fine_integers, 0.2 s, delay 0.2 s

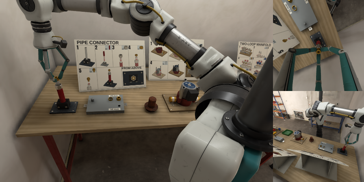R 662 99 181, 0 0 -100, 8 100 0, 14, tips 0 -13 196, 11 8 197, -11 7 197. Camera 52 263 547, 52 -61 -60, -72 -69 9
66224,9944,18083,1192,31380,71,1399,0,-1346,19627,1103,766,19681,-1136,690,19710

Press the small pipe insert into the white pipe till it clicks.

66169,9961,18514,1171,31431,-36,6103,0,2444,17782,-3664,-2243,16524,3770,-2190,16529
